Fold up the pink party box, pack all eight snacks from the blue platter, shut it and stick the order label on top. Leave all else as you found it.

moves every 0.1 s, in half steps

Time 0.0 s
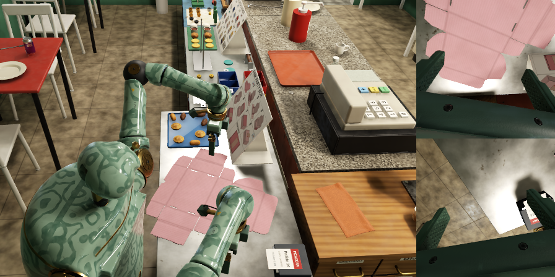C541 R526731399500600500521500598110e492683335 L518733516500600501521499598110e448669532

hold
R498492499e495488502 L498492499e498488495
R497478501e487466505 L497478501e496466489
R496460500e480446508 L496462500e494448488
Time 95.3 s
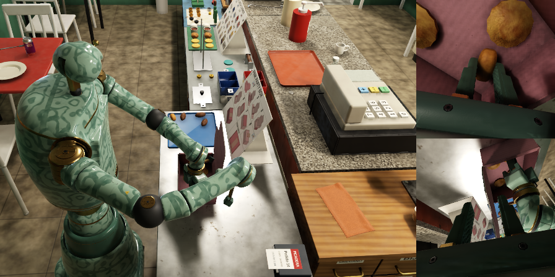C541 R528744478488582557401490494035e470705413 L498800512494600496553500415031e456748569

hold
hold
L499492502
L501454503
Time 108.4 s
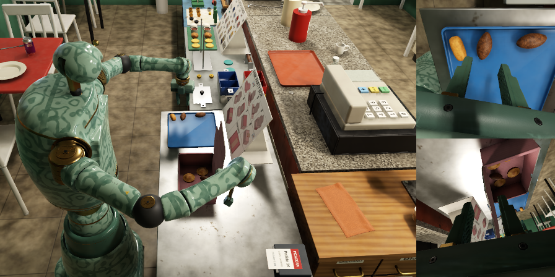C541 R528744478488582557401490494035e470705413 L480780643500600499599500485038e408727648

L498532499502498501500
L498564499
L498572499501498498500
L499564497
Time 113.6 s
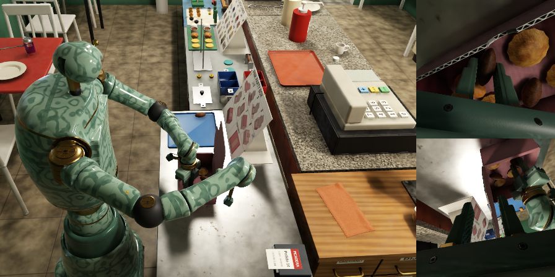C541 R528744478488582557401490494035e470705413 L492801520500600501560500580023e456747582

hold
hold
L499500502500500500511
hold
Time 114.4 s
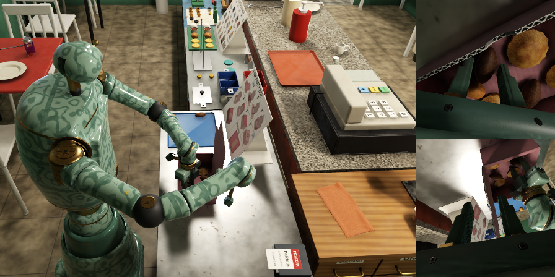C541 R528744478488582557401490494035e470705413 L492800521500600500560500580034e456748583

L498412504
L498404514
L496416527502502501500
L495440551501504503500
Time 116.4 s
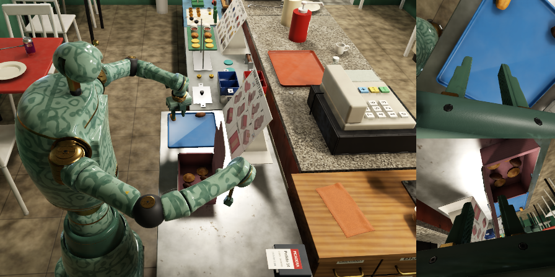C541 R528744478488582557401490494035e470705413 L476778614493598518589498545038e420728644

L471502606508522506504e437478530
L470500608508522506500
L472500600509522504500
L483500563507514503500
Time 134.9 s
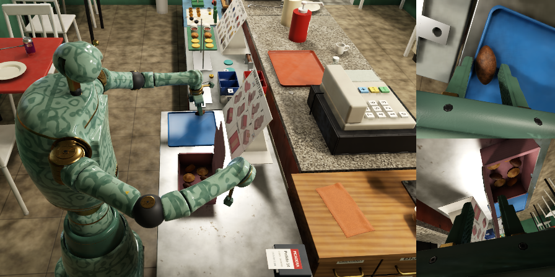C541 R528744478488582557401490494035e470705413 L501800652514599503521500402038e423742635

L500500500500500500497
L500500500
L500498500500500500497
hold
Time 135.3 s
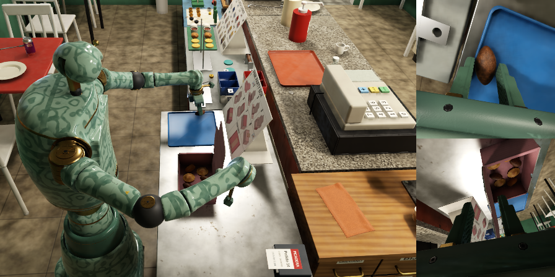C541 R528744478488582557401490494035e470705413 L502800652514599503521500402032e424742635

L498500499500498500497
L498500499
L500498500500500500497
hold
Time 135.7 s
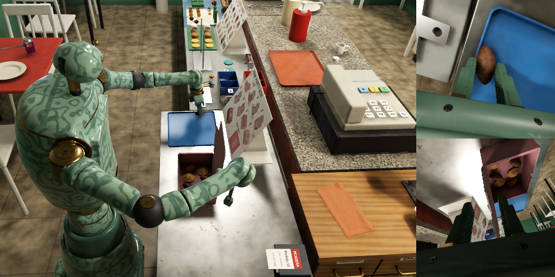C541 R528744478488582557401490494035e470705413 L502800652514599503521500402027e424742635

L497502501500500500497
hold
L497500501500500500497
L497478501
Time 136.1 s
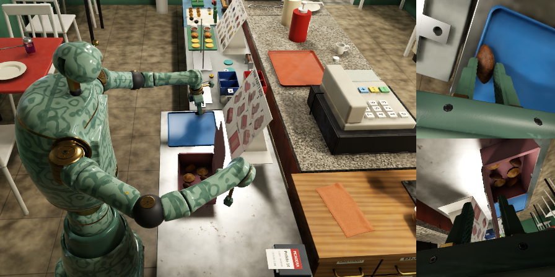C541 R528744478488582557401490494035e470705413 L501799652514599503521500402022e423742635

L497458501500500500497
L496444500
L495444497500500500497
L496466498
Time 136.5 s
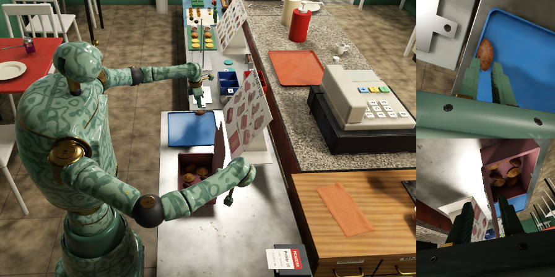C541 R528744478488582557401490494035e470705413 L501788652514599504521501402018e422738638

L498490499500500500497
hold
L499500502499500502497
hold
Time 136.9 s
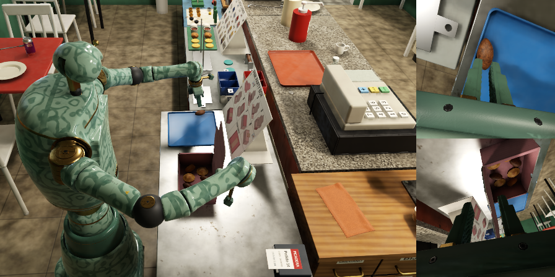C541 R528744478488582557401490494035e470705413 L501788652513599503522500402012e422738639

L498498499500500500497
hold
L500498500500500500497
L500500500
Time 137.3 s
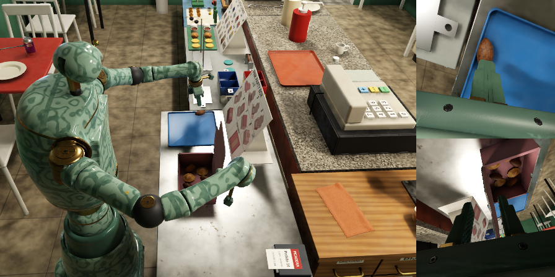C541 R528744478488582557401490494035e470705413 L501788652513599503521500402000e422737639

hold
L498494499500500500540
L496464500500500500540
L494438499500500500531
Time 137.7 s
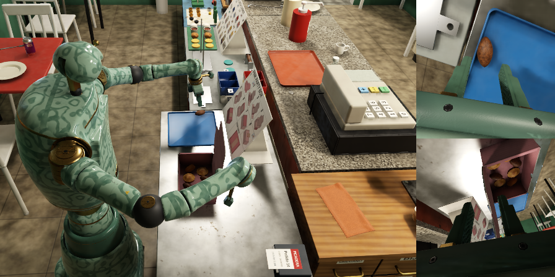C541 R528744479488582557401490494035e470705413 L500785652513599503522500402040e422736639

L496452500
hold
hold
hold
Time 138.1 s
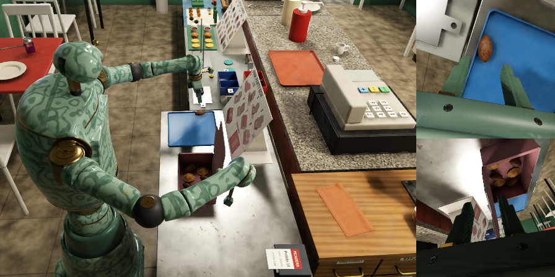C541 R528744479488582557401490494035e470705413 L500779652513599503521500402044e422734641

L503532499
L504564500501502498500
L506572501
L504566502
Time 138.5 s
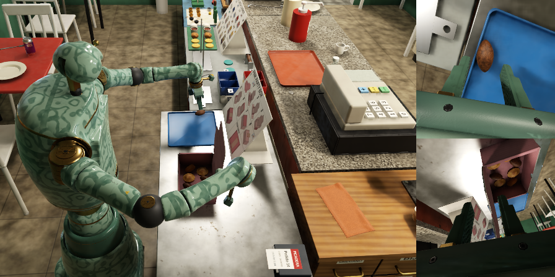C541 R528744479488582557401490494035e470705413 L501789652514599503520500402044e422738638

L502558501
L503550499
L502530501
L500510500500500500500
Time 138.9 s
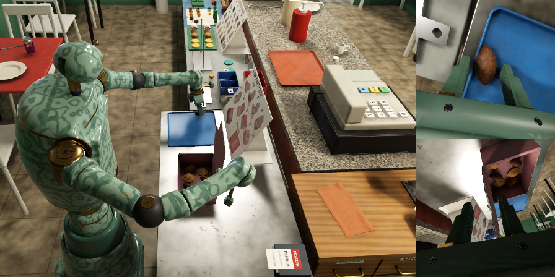C541 R528744479488582557401490494035e470705413 L502800652514599503520500402044e424742635

hold
L498498499500500500497
hold
hold
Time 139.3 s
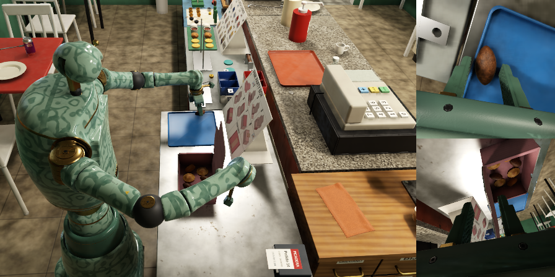C541 R528744478488582557401490494035e470705413 L502800652514599503520500402041e424742635

L499498502500500500497
hold
L500498500500500500497
hold
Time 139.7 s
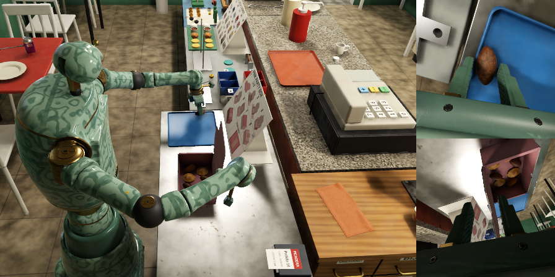C541 R528744478488582557401490494035e470705413 L502800653513599503520500402035e424742635

L498500499500500500497
hold
L500498500500500500497
L500498500
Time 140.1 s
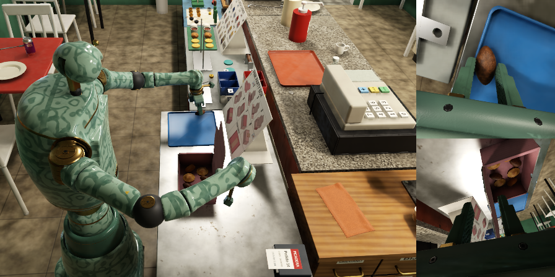C541 R528744478488582557401490494035e470705413 L502800652513599503520500402029e424742635

L500500500501500498497
hold
L497500501500500500497
hold
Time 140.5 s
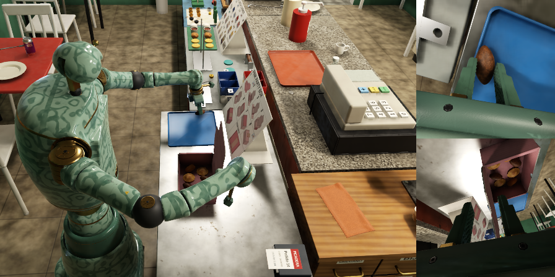C541 R528744478488582557401490494035e470705413 L502799652514599503520500402025e423742635

L500502500500500500497
hold
hold
L497500501499500502497
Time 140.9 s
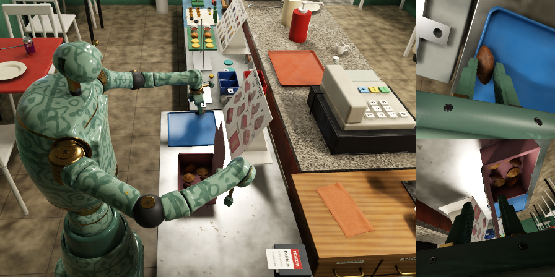C541 R528744478488582557401490494035e470705413 L502799652514599503520500402023e423742635

L496480500
L496456500500500500500
L496442500501500498497
L495446497500500500500
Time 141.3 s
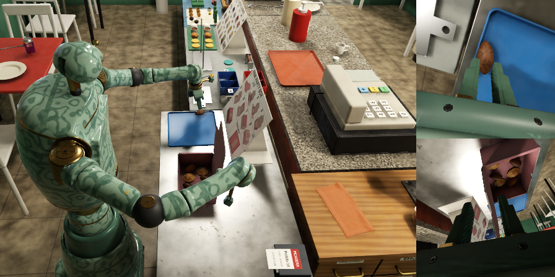C541 R528744479488582557401490494035e470705413 L501792652514599504520501402018e422739638

L496466498499500502497
hold
L499500502500500500497
hold
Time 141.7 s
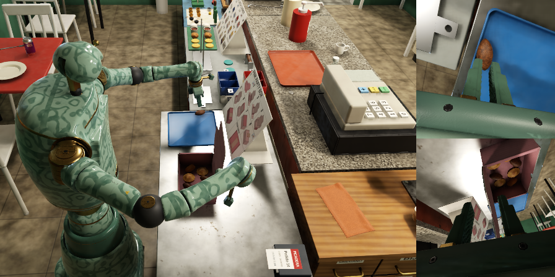C541 R528744479488582557401490494035e470705413 L501788652514599503520501402012e422737639

L498498499500500500497
L500500500
L502514501500500500497
L503528499
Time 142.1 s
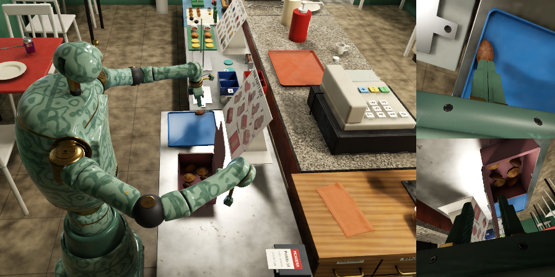C541 R528744478488582557401490494035e470705413 L501790652514599503520500402000e422738638

L501534498
L500536500
L502536501
L502532501501500498540
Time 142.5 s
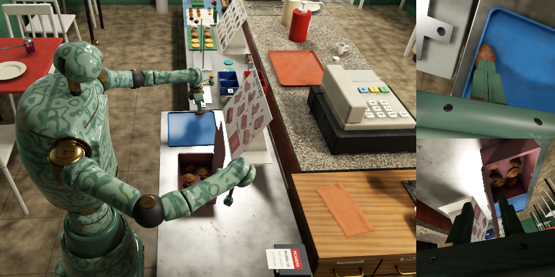C541 R528744478488582557401490494035e470705413 L501797653514599503520500402000e423741636

L501522498500500500540
L500518500499500502540
L498514504500500500516
hold
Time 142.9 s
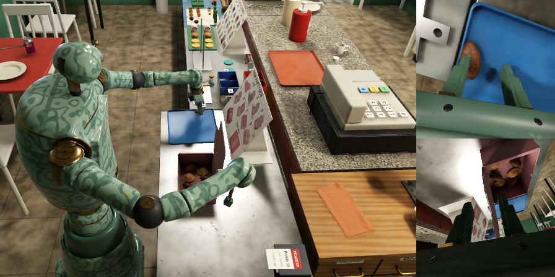C541 R528744478488581557401490494035e470705413 L502798652515599504520501402044e423741636

hold
L496504503
L495472502e498496504
L492432503
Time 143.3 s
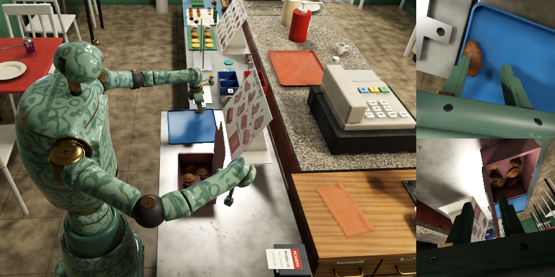C541 R528744479488582557401490494035e470705413 L501794652514599503520500402044e423741636

L491406500
L490404497499500502500
L495440497
L497478501
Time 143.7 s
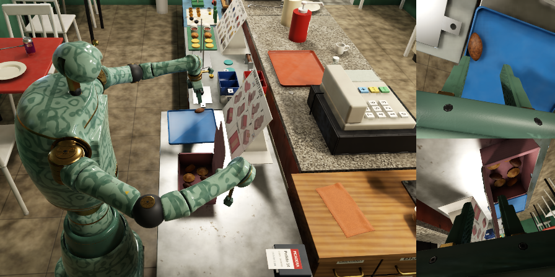C541 R528744478488582557401490494035e470705413 L500779652514599503520500402044e422735640

hold
hold
L499528511500496500500
L502560523500492500500
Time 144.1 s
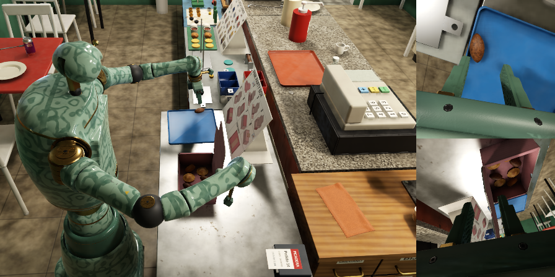C541 R528744478488582557401490494035e470705413 L500781653514599503521500402044e422735640

L501572525500492500500
L502566519501494498500
L502560510
L502552505
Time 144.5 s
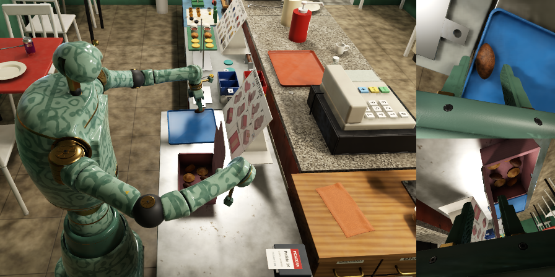C541 R528744478488582557401490494035e470705413 L501797657514599504526500403044e423740636

L502532501
L500510500
hold
L497498501500498500497
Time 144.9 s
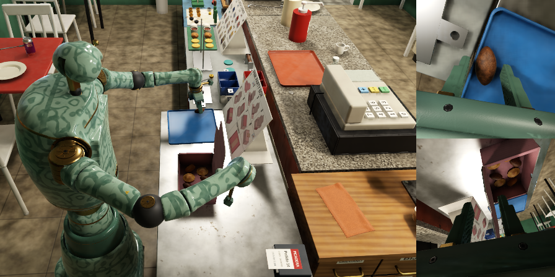C541 R528744478488582557401490494035e470705413 L501800657514599504526500403044e424742635

hold
L500500500500500500500
L500498500500500500497
hold
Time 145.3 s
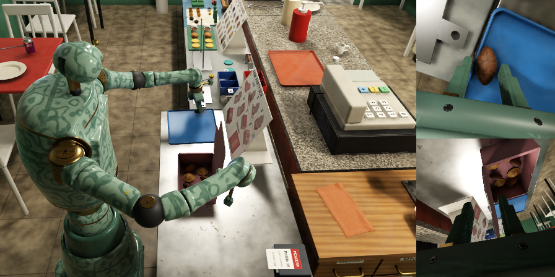C541 R528744478488582557401490494035e470705413 L501800658514599504526500404038e424742635

L498498499500500500497
hold
L500500500500500500497
hold
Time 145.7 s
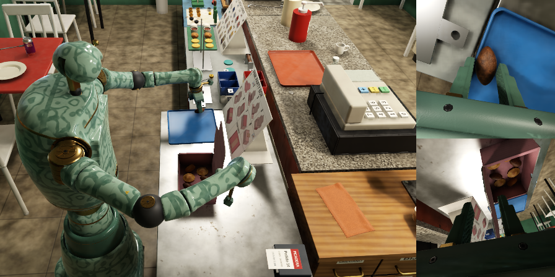C541 R528744479488582557401490494035e470705413 L501800658514599504526500404032e424742635

L498500499500500500497
hold
L500498500500500500497
L500498500
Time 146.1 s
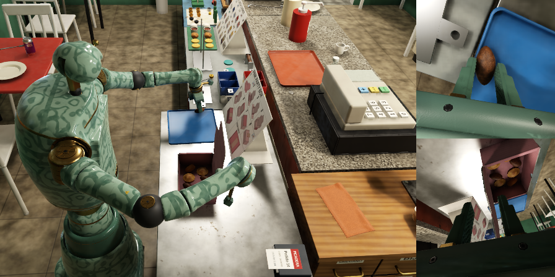C541 R528744478488582557401490494035e470705413 L501800657514599504526500404027e424742635

L500500500500500500497
hold
L499502502500500500497
hold
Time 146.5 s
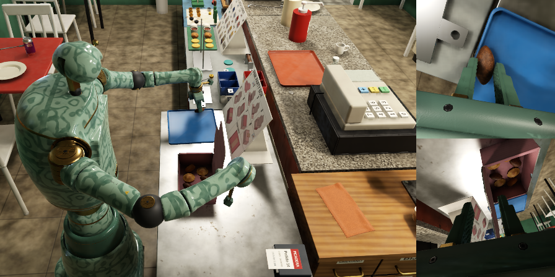C541 R528744478488582557401490494035e470705413 L501799657514599504526500404024e424741635

hold
L498500499500500500497
L497480501
L496458500
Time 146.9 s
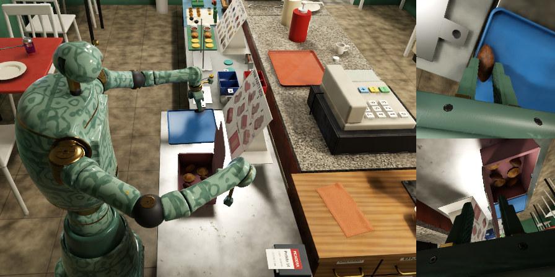C541 R528744479488582557401490494035e470705413 L500797658513599504526500404021e424741636

L496442500500500500497
L495444497
L496466498500500500497
L498490499
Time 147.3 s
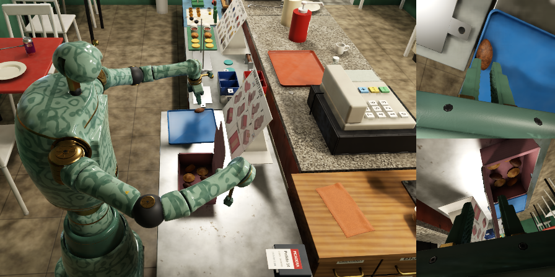C541 R528744478488582557401490494035e470705413 L500788657514599504526500404015e422737638

L499500502500500500497
hold
L498500499500500500497
L500512500
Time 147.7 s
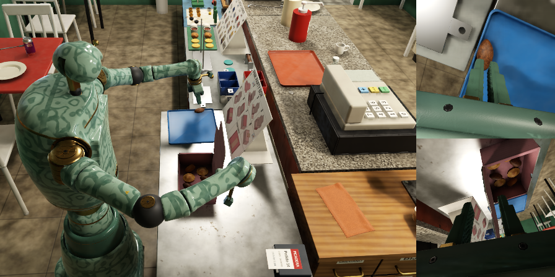C541 R528744478488582557401490494035e470705413 L500788657514599504526500404007e422737638

L502528501500500500497
L503536499
L503536499
L502536501
